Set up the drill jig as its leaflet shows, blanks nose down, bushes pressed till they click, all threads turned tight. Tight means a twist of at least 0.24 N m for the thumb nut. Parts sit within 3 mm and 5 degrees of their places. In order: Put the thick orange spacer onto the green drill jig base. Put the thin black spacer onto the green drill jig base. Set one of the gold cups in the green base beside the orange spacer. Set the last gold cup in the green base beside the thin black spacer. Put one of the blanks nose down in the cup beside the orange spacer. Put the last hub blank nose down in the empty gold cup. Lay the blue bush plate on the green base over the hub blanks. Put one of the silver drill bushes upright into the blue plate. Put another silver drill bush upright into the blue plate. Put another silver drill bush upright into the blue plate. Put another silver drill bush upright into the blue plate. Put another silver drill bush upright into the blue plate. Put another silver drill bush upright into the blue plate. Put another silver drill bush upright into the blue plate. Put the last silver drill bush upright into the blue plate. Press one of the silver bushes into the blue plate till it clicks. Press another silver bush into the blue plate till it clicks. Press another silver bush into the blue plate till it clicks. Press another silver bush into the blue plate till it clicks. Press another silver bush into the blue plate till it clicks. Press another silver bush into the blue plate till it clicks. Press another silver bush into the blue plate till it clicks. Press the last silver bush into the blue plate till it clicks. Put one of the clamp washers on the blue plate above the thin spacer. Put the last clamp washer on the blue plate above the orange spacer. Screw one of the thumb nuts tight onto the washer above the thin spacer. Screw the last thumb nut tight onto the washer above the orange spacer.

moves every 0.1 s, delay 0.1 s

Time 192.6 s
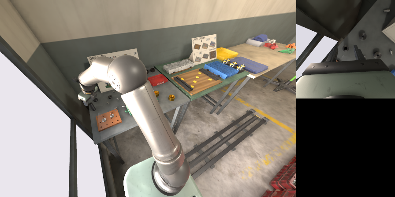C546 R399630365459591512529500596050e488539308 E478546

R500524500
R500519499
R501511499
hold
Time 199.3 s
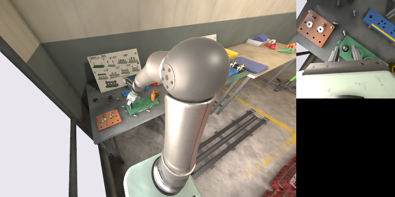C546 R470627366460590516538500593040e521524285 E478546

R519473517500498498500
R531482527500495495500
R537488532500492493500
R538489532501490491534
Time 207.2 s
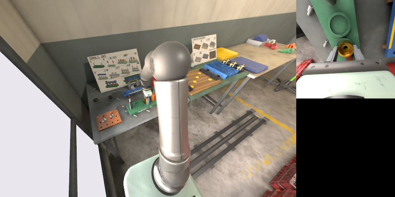C546 R498644381500600500469500595060e515532310 E478546

hold
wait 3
R500487500
R501474500
R507463501
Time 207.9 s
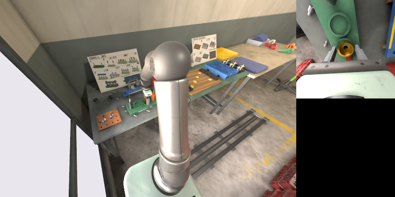C546 R498641381500600500469500595060e516531307 E478546

R514460504500499500500
R527467507500497500500
R538479510499496500514
R545491512499495500500
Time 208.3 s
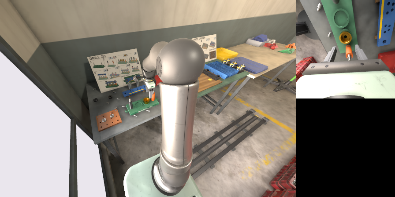C546 R507626383500600500466500594060e520529302 E478546

R547500512500495500500
R547506512500496500500
R546510512500496500500e507506514
R546512512500496500500
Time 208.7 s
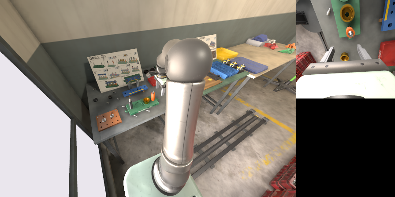C546 R527626388500600500460500592074e524530307 E478546

R544515511500495500500
R540522510501496500500
R532528508501497500500
R520527505
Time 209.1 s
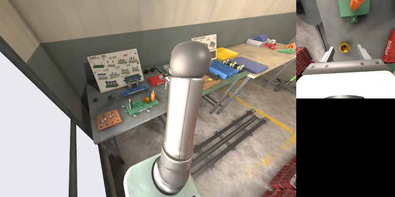C546 R546634393499600500454500589074e529535316 E478546

R509522502
R502512500500500499500
hold
R500500500
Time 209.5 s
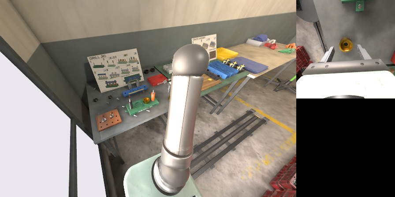C546 R550642394500600500453500588074e530536319 E478546

hold
hold
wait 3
R499508501
R499516501
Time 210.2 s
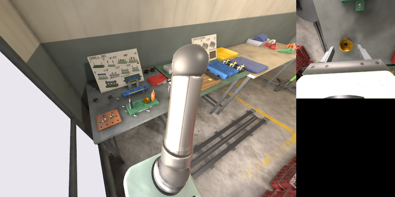C546 R550642394500600500453500588074e530537320 E478546

R499518500
R499514499
R499508500
hold
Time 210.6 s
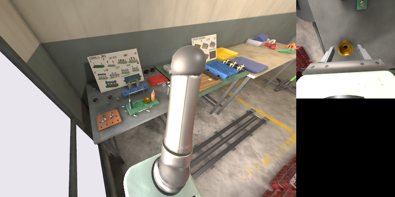C546 R549649394500600500453500588074e531539322 E478546

hold
R500500500500500500462
hold
hold
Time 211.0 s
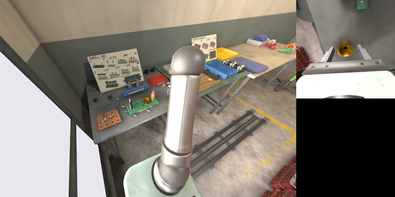C546 R549649394500600500453500588049e531539322 E478546

R500500500
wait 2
R500486500
R498470499
R493457498
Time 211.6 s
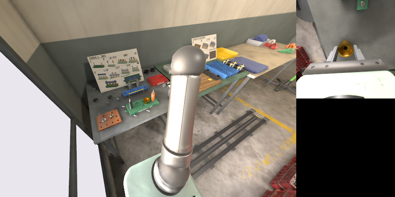C546 R549645394500600500453500588049e530537319 E478546

R486452496
R477454493
R469460490
R462468488
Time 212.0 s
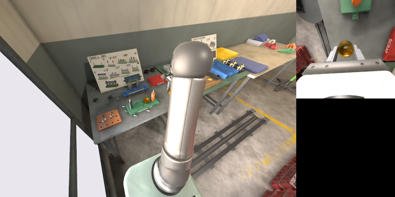C546 R541626392500600500453500588049e527531308 E478546

R457475486
R453482485
R451488485
R450492484
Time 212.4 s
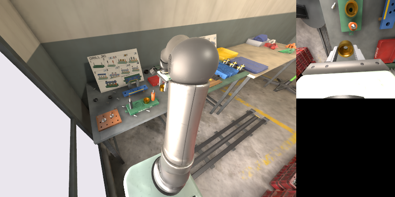C546 R522616385500600500453500588049e523527299 E478546

R451496484
R451502484
R451508485
R455518486
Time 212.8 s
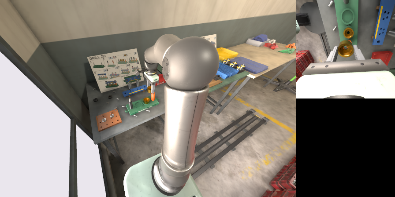C546 R500616378500600500453500588049e519527295 E478546

R460527488
R470537490
R481542493
R491537497
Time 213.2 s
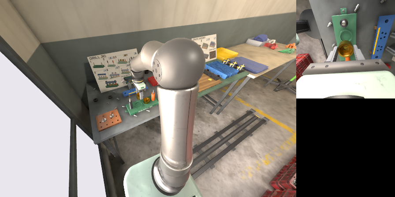C546 R484629373500600500453500589049e514529301 E478546

R497527499
R500514500
R500503500
hold
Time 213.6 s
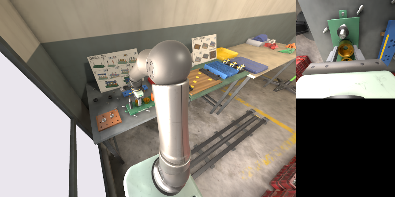C546 R483640373500600500453500588049e513530304 E478546

hold
hold
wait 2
R500504500
R500509500
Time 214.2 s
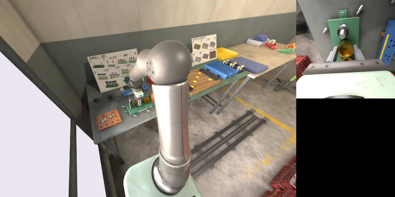C546 R483640373500600500453500588049e513530304 E478546

R500510500
R500506500
R500502500
hold
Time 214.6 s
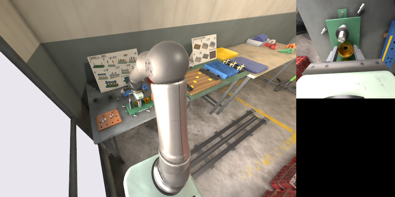C546 R483643373500600500453500588049e512531306 E478546

hold
R500502500
R500503500
R500502500
hold
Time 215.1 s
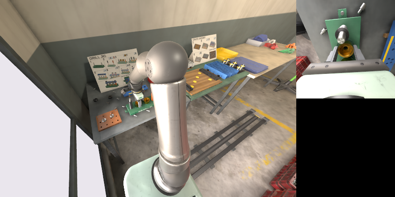C546 R483644373500600500453500588049e512531307 E478546

hold
R500501500500500500511
hold
hold
hold
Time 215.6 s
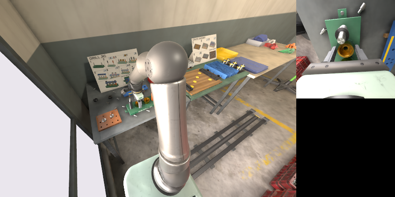C546 R483644373500600500453500588060e512531307 E478546

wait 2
R500487504
R499476511501501501500
R497478526502506504500
R494486539504511507500
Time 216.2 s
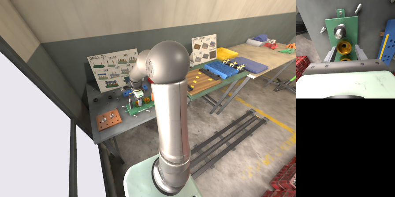C546 R482638377498600501455498589060e513531307 E478546

R495492539504513509500e498506514
R496493533505514510500
R496494530505515511500
R497494529504515512500
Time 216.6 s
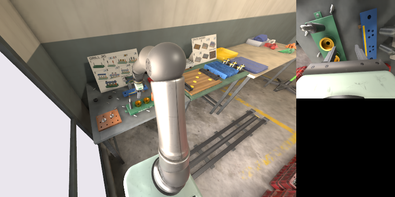C546 R480634392486599509475488596060e513534312 E478546

R496493528503515512500
R496494528503515512500
R496494528502514512500
R496494528501514513500
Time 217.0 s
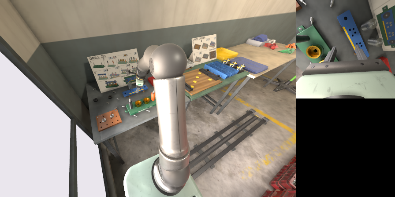C546 R478631405471594518501481598060e515536317 E478546

R496494528501514513500
R496493528501514513500
R496494528500513514500
R496494529500513515500
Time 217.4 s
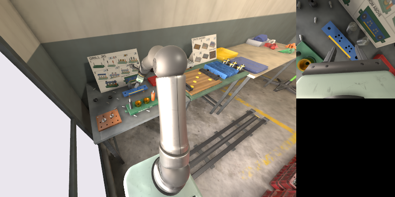C546 R476629417458587526525483595060e518539323 E478546

R497495529500513515500
R496498529499512514500
R496504532498511514500
R495511533498510513500
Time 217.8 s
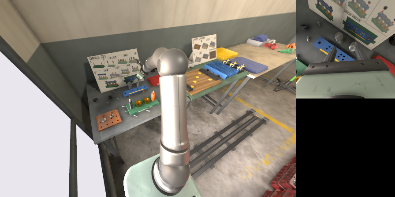C546 R475627431446577534545493589060e522545331 E478546

R497518524499507509500
R498521512500503505500
R499513505
R499504501
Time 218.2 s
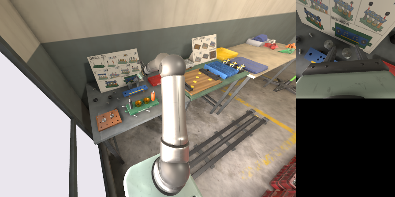C546 R473635439440571537553500585060e525552339 E478546

hold
hold
hold
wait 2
R501509500
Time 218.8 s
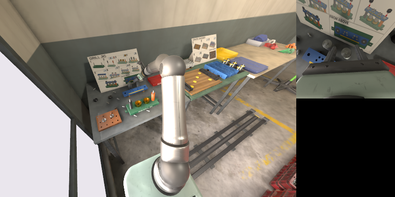C546 R473635439440571538553500585060e525552339 E478546

R501519500
R501524500
R500523500e500509508
R500521500
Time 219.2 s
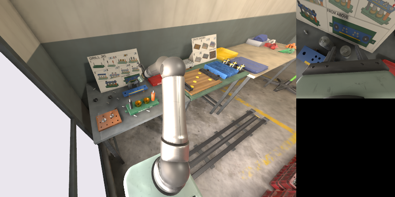C546 R474643439440571538553500585060e526556342 E478546

R500517500
R501510500
hold
hold
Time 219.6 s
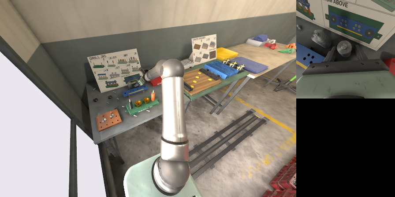C546 R474649439440571538553500585060e526558344 E478546

R500500500500500500462
R500500500
hold
hold
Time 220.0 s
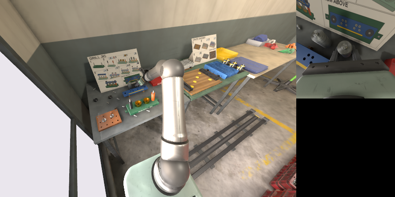C546 R474649439440571538553500585035e526558344 E478546

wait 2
R502486499500500499500
R505474498499500498500
R517469493495500492500
R531474487490500484500
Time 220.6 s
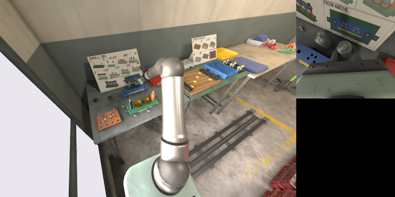C546 R475642439442573536553500585035e523553339 E478546

R539483483486500477500
R542495483483500472500
R542503483481500470500
R542504482481500470500
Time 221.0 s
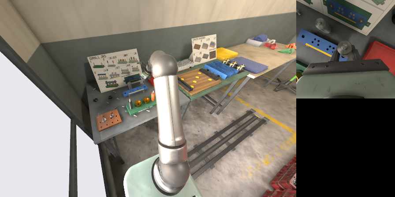C546 R493638431473595517552500585035e512552337 E478546

R542504483482500470500
R542504483482501470500
R542504482481501470500
R543504482481500470500
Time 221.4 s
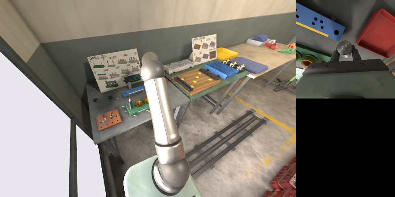C546 R511640424517598490553500585035e503562343 E478546

R543505482482500471500
R542506482483500473500
R538511484487500480500
R531516487492500487500
